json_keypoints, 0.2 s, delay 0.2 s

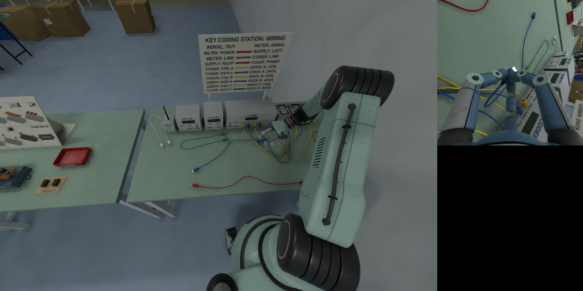R 453 -122 121, -1 75 -66, 86 34 37, 7, tips 0 -14 146, 5 3 142, -12 9 147. Base. Head -11 56. Camera 39 196 767, 54 -11 -83, -19 -98 0
{"arm": {"points": [454.2, -211.2, 201.2, 440.7, -126.3, 116.4, 464.4, -116.8, 126.5], "thumb": [0.0, -14.3, 145.9], "index": [4.9, 3.0, 141.5], "middle": [-12.1, 9.2, 146.5]}, "base": [0.0, 0.0, 0.000], "head": [-0.196, 0.983]}

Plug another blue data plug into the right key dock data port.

{"arm": {"points": [428.8, -312.3, 195.4, 462.4, -230.5, 113.6, 480.7, -232.9, 121.2], "thumb": [-0.5, 1.3, 137.4], "index": [-1.9, -0.4, 137.1], "middle": [4.4, -9.3, 133.0]}, "base": [0.1, 0.0, 0.000]}
